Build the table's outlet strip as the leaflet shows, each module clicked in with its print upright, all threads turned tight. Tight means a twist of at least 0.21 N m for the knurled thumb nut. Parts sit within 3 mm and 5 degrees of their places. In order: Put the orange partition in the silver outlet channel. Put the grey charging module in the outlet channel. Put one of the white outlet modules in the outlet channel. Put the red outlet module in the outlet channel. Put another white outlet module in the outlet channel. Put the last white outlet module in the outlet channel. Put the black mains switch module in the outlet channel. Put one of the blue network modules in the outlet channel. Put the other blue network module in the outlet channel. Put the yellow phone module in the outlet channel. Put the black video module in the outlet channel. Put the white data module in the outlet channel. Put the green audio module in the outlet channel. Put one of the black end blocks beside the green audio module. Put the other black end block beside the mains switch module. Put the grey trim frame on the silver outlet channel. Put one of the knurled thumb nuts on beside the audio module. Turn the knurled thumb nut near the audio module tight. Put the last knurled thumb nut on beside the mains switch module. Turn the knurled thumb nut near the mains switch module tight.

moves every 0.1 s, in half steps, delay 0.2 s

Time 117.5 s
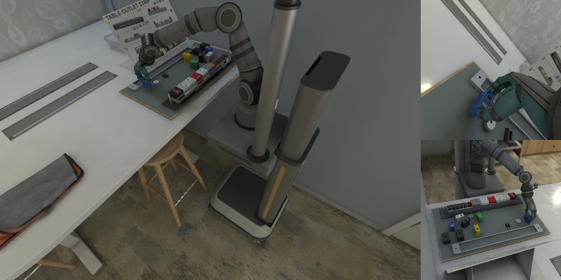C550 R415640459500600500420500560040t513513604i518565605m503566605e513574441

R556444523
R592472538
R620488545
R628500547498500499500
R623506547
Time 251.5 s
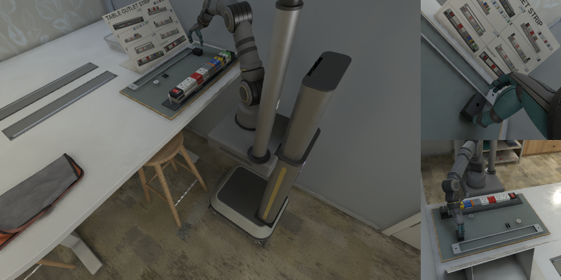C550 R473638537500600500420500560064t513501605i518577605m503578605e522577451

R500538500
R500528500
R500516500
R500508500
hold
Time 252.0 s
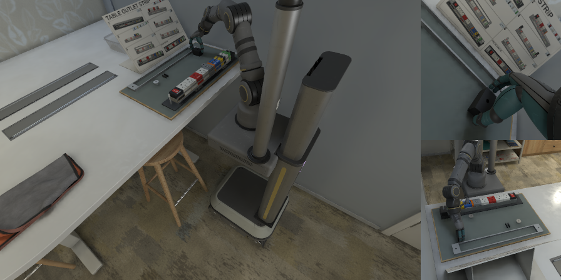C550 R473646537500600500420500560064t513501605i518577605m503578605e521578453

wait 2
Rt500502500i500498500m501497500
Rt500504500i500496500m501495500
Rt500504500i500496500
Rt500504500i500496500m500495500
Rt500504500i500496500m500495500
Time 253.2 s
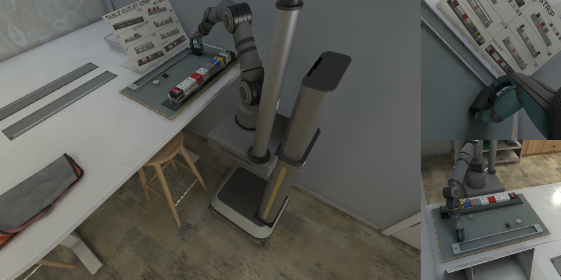C550 R473647537500600500420500560050t513507605i517570605m504569606e521579453

Rt501525496i500487498m500492498
Rt503532493i499482496m500489497
R500496500i499482497
R500482500t503531492i499480496m500487497
R500462500
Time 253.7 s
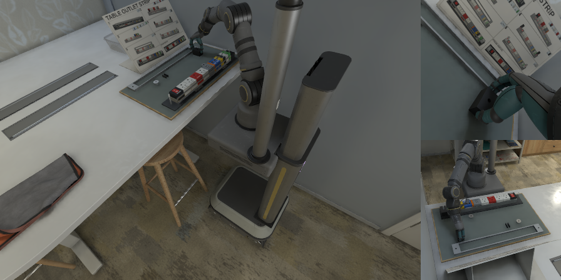C550 R473647537500600500420500560047t513509604i518568605m503569605e521579453

R500434500
R500414496
R496412479
R489428452
R479456413
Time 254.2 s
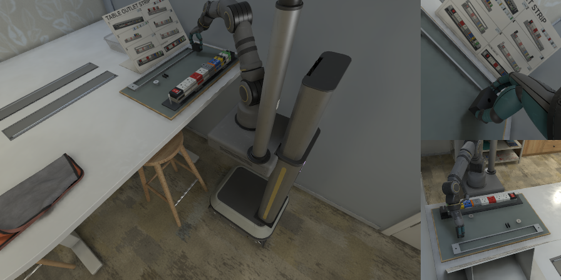C550 R473638537500600500420500560046t514510604i517568605m503568605e522577451

R472478382t501531492
R467492358
R466498348
R466500345
R466500345
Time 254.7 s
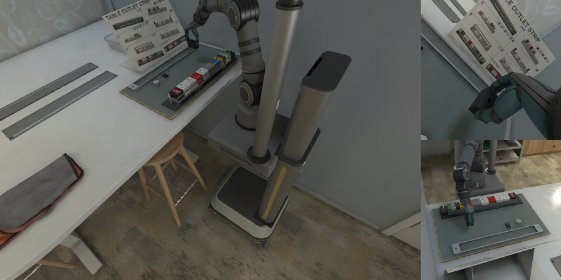C550 R469629520500600501420500560046t513510604i517568605m503568605e525569436

R465498347
R463498346
R465500347
R465500347
R465500347
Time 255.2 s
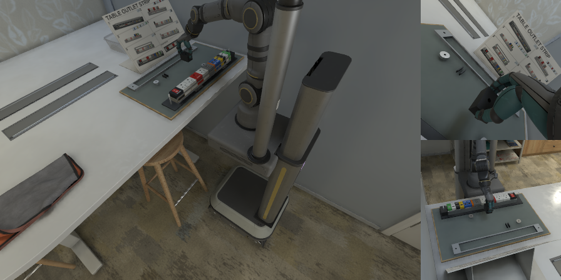C550 R462628487500600501420499560046t513510604i517568605m503568605e535564416

R464498349t500531492
R464500349
R465500350
R465500354
R469500363
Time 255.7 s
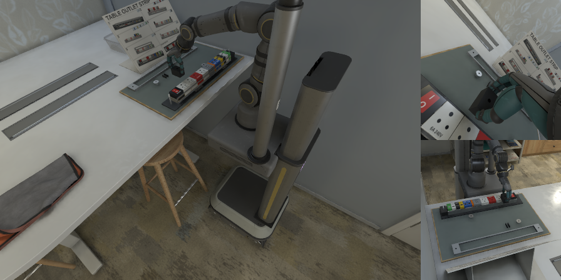C550 R455628455500600501420500560046t512510604i517568605m503568605e544565403

R473502392
R482506424
R489506459
hold
hold
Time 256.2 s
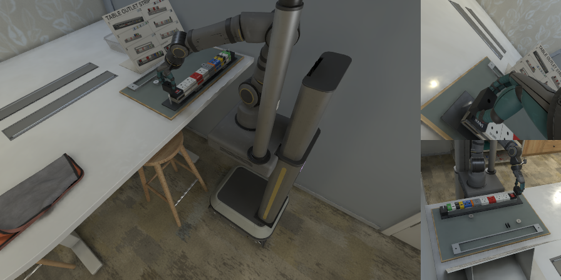C550 R449629428500600500420500560046t511510604i517568605m503568605e546567397

hold
hold
Rt503531493
hold
hold
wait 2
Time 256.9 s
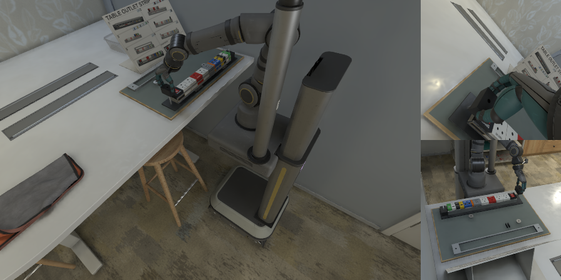C550 R448629426500600500420500560046t512509604i517568605m503568605e546567397

R500500504
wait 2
R499498502
R497498498503498499500
R497500498504496500500
R496506500
R499508502
R499510502
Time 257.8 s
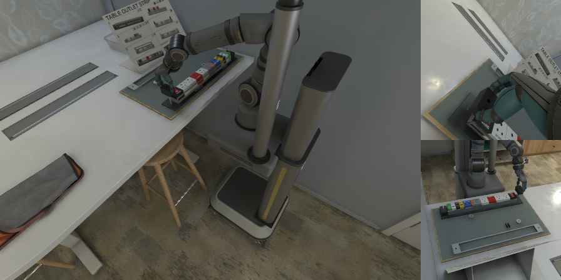C550 R448629425500600501419499559046t512509604i517568605m503568605e546567397

R501510503
R499512502
R501512503
R499510502
R499508502
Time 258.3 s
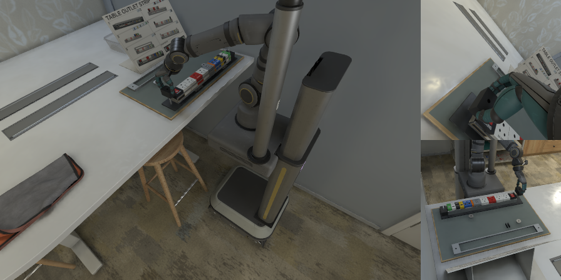C550 R447632425500600502419499559046t512509604i517568605m503568605e546567397

hold
hold
R501500503t504531493m501488498
hold
hold
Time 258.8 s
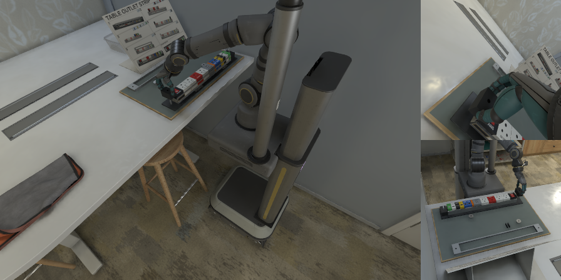C550 R447633425500600502419499559046t512509604i517568605m503568605e545567397

R499516502
R499530502
R499542502
R501542503
R501538503
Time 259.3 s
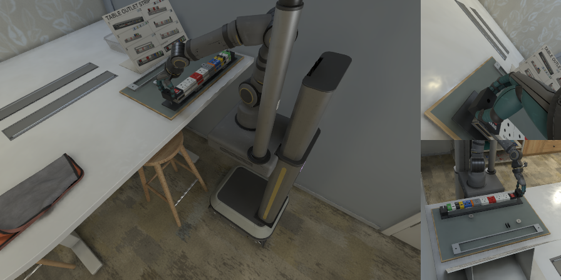C550 R447636425500600502419499559046t513509604i517568605m503568605e544566397

R499532502
R499526502
R499520502
hold
hold
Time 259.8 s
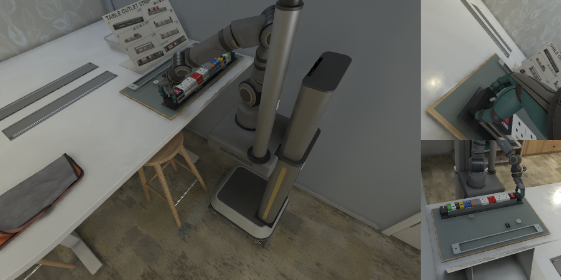C550 R447643425500600502419499559046t513509604i517568605m503568605e542566398

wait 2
Rt501516498i500490499m500494499
Rt500499500i500499500m500499500
Ri500501500m500501500
R501498503t500499500i500502500m500502500
Rt500499500i500502500m500503500
Rt500498500i500503500m500503500
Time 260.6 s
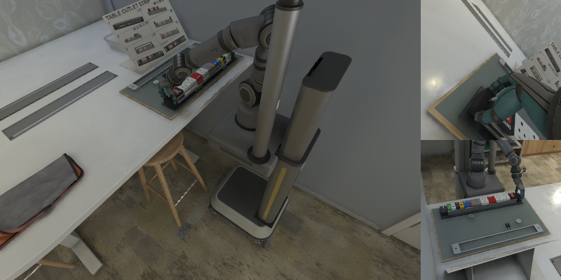C550 R447644425500600502419499559050t513507604i517569605m503569605e541566398

Rt500493500i500508500m500508500
R499500502t500491500i500511500m500510500
Rt500493500i500507500m500507500
Rt500497500
Ri501500500
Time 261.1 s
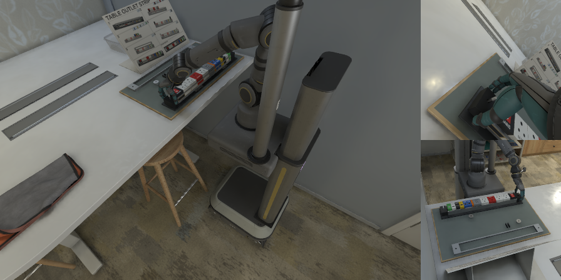C550 R447644425500600502419499559067t513499605i517579605m503578606e541566398

Rt500501500
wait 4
R501488503
R501470503
R500450504
R498434508
R494440529498500499500
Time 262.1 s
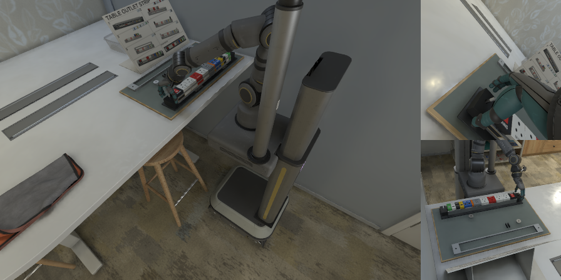C550 R447642426500600502419499559069t513499604i518580605m503580606e542566398

R488458560
R478482601
R470496633
R467500655
R467500664
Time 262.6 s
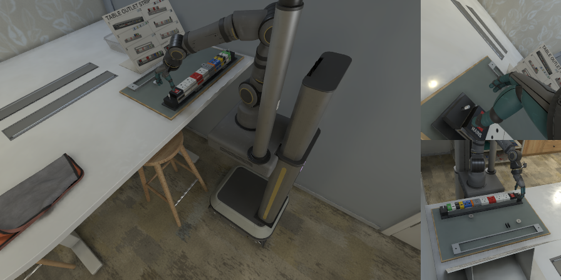C550 R445632436500600501419500559069t513499604i518580605m503580606e542565401

R467500666499502502500
R466500668
R466502668
R466500668
R466500665
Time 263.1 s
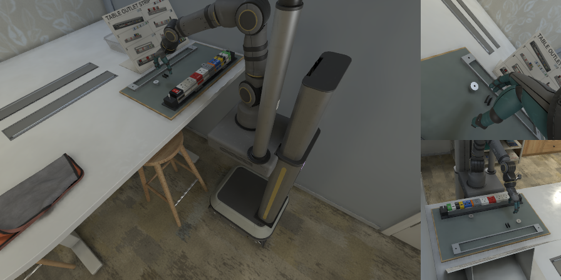C550 R438632469500600500419500559069t513499604i518580605m503580606e529564419

R466500661
R471504641
R477510610
R486516571
R493522535
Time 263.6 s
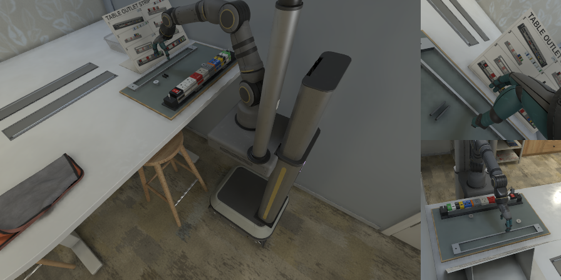C550 R431633502501600500419501559069t513499604i518580605m503580606e517573441

R497520512
hold
hold
R500500500
hold
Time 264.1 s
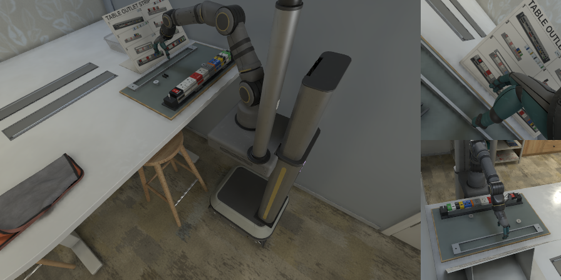C550 R430637508500600500419500559069t513499604i518580605m503580606e514577447

R500500500498500499500
hold
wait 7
R502522501
R502546501
R502564501
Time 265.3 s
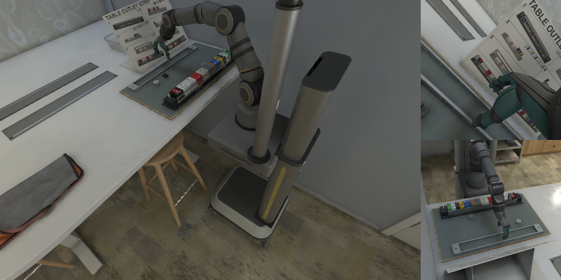C550 R430637508500600500419500559069t513499604i518580605m503580606e514578447

R502564501
R502550501
R502538501
hold
R500510500
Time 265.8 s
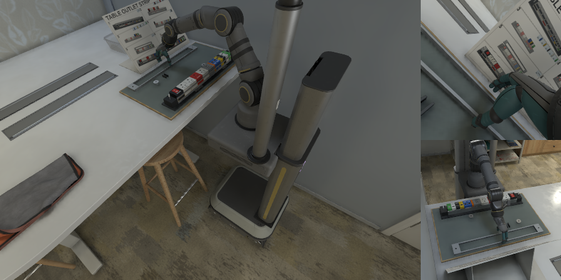C550 R430647508500600500420500559069t513499604i518580605m503580606e513579449

hold
R500500500
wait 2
Rt500505500i500495500m500495500
hold
Rt500505500i500495500
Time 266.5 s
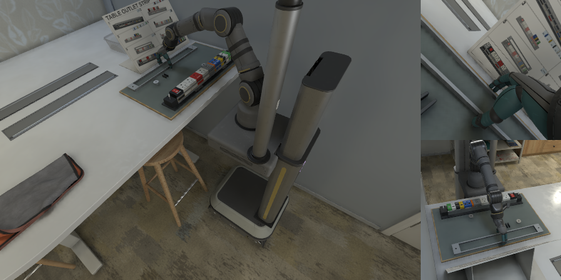C550 R430650508500600500420500559068t513499604i518580605m503580606e512580449

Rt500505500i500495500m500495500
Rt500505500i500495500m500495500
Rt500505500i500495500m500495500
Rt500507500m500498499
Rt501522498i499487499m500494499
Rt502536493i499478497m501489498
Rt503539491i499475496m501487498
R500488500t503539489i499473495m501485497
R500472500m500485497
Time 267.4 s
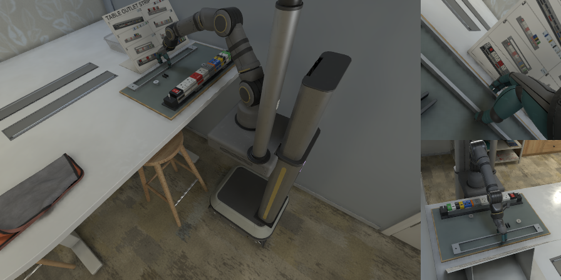C550 R430650508500600500419500559052t513507605i518572605m503572605e512580449

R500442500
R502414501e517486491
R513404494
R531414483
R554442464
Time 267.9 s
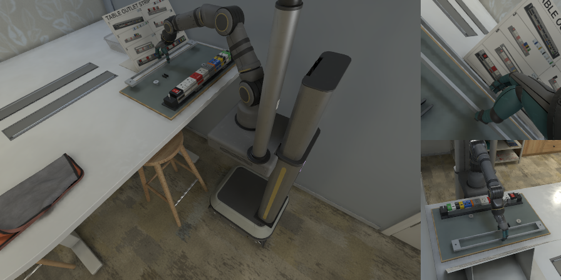C550 R430641508500600500419500559052t513508605i517572605m503572605e513578448

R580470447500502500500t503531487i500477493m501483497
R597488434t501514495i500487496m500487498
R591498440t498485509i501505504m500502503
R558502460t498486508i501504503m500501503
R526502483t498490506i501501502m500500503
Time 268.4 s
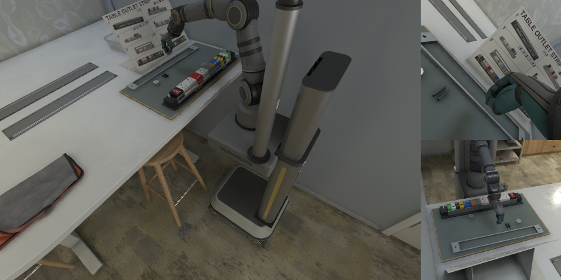C550 R444631499500600500420499560000t514543597i516548602m504550602e524569438

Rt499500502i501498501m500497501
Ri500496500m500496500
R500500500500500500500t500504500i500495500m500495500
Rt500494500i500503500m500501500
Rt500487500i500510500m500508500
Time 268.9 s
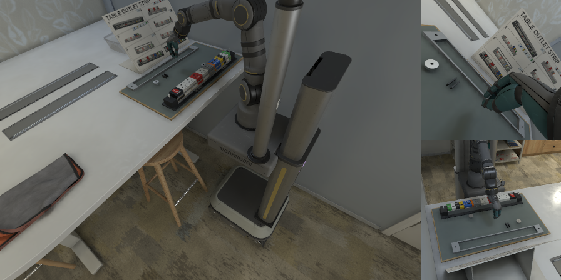C550 R449631495500600500420500560003t512533605i518549605m504550605e528566430

Rt500482500i500516500m500515500
Rt500481500i500518500m500517500
Rt500481500i500518500m500518500
Rt500480500i500518500m500518500
Rm500513500
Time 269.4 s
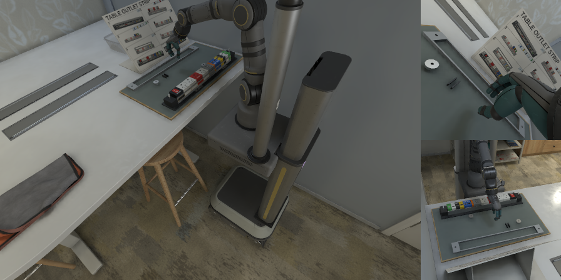C550 R449631495500600500420500560036t512515605i518565606m504564605e528566430

hold
hold
hold
R501498503
R501494503
R501488503
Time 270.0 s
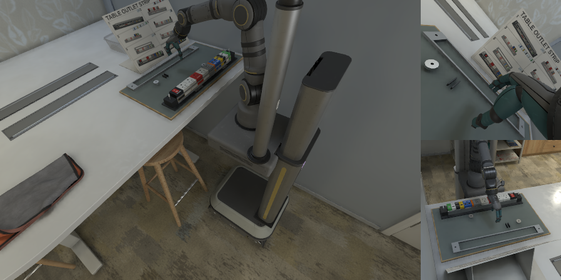C550 R449631495500600500420500560069t512498605i518580606m504580605e528566430

R500486500
R500486500
R500490500
R499492502
hold
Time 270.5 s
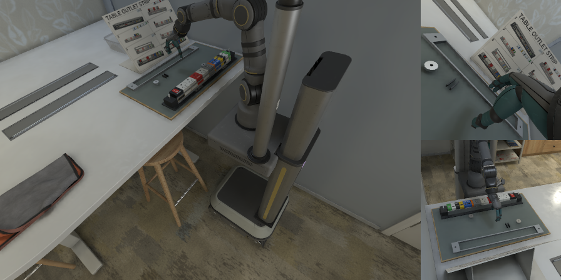C550 R449629495500600500420500560069t512498605i518580606m504580605e528566430

hold
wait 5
R486500512
R467500525500502500500
R432502548
R409510565500504500500
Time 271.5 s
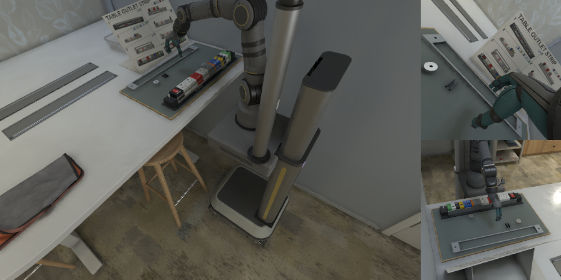C550 R449628496500600500420500560069t512498605i518580606m504580605e528566430

R409528565500504500500
R425544553
R456546532
R479536516
R495522504
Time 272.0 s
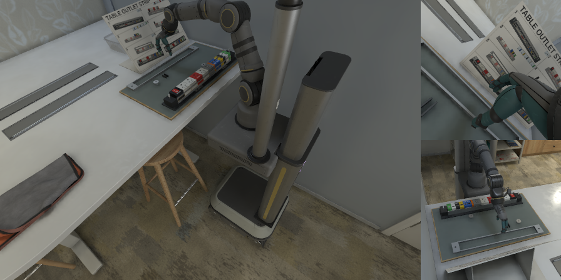C550 R433632506501600499421501562069t512498605i518580606m504580605e517575445

R500510500
hold
hold
hold
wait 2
R502522501
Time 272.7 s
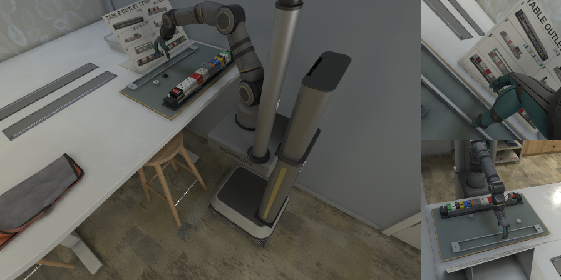C550 R430637508500600500421500562069t512498605i518580606m504580605e514577447

R502546501
R502564501
R502564501
R502552501
R502538501
R500520500
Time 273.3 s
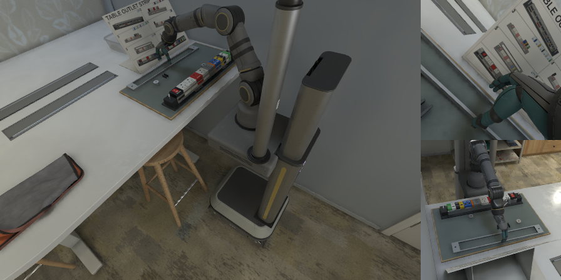C550 R430645508500600500421500562069t512498605i518580606m504580605e513578448

hold
hold
hold
Rt500502500i500498500m500497500
Rt500504500i500496500m500495500
Rt500504500
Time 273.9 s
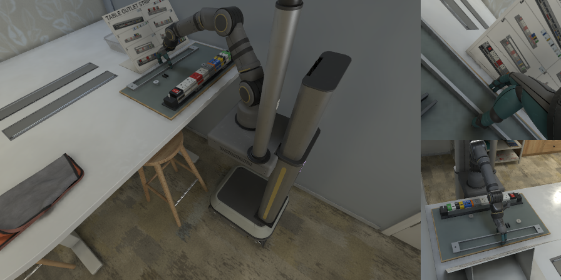C550 R431650508500600500421500562069t512498605i518580606m504580605e513579449

Rt500504500i500496500m500495500
Rt500504500i500496500m500495500
Rt500504500i500496500m500495500
Rt500504500i500496500m499500500
Rt500499500i500496500m500501500
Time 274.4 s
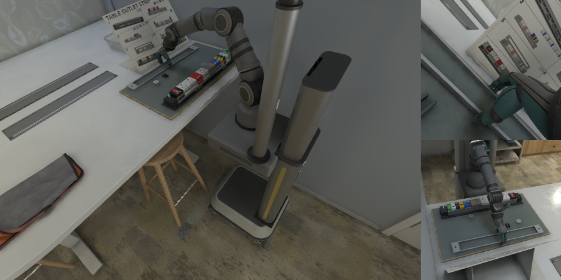C550 R431650508500600500421500562057t513504605i518574606m504573605e513579449

Rt500506500m500497500
Rt501521498i500487499m500492499
Rt502536493i499479497m500487498
Rt503539491i499476496m500487497
R499496502t503539490i499474495m501484497
R501482503
R502460501
R502428501
R505404496
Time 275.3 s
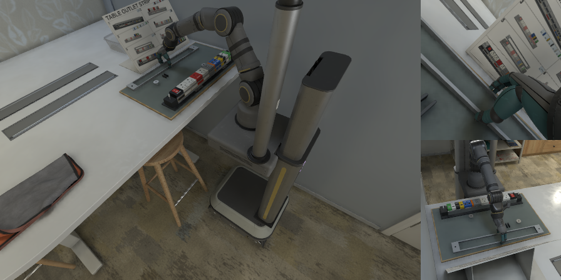C550 R431650508500600500421500562052t513507605i517571605m504571605e513579449

R520406486
R540424472
R566456455
R588478440
R602494430
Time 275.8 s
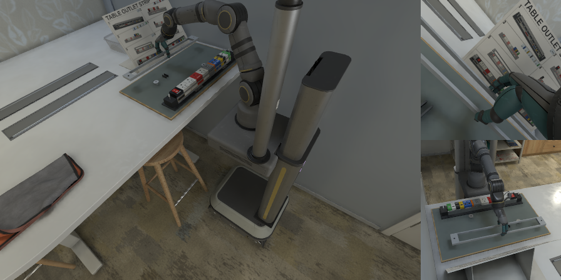C550 R433634506500600500421500562052t513507605i517571605m504571605e517575445

R608498427498498499500
R609500425
R609500425
R609502425498498499500
R608500427
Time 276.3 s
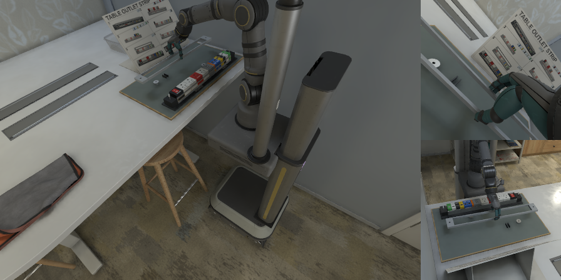C550 R453631493500600500421499561052t513507605i517571605m504571605e530565425

R606500430
R600500433e536522387
R581504445498498499500e529524411
R557508462
R531508479
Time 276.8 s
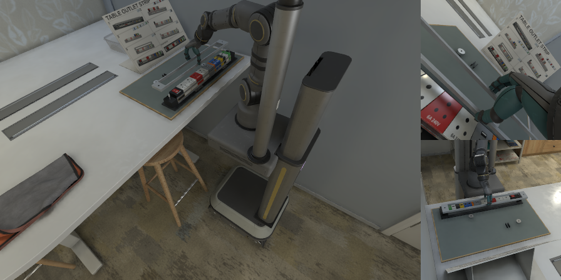C550 R475631477499600500420499561052t513507605i517571605m504571605e538565399

hold
hold
hold
hold
hold
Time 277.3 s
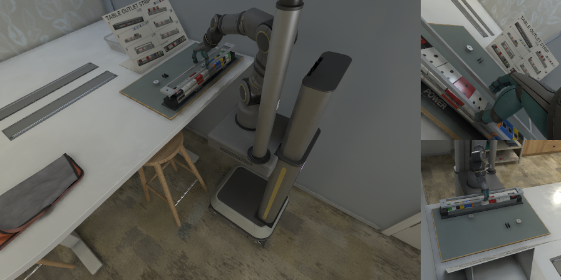C550 R483632472500600500420500560052t513507605i517571605m504571605e541568391

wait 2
R500502504
R500504504
R500506504501498498500
R500508504
R499510502
R499510502500500500500
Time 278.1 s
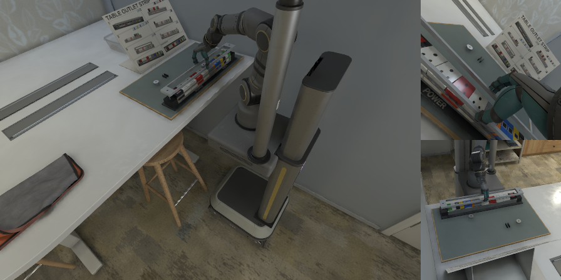C550 R483633472500600500420500560052t513507605i517571605m504571605e541568392

R499510502
R501510503
R498508503
R498508503
R498506503
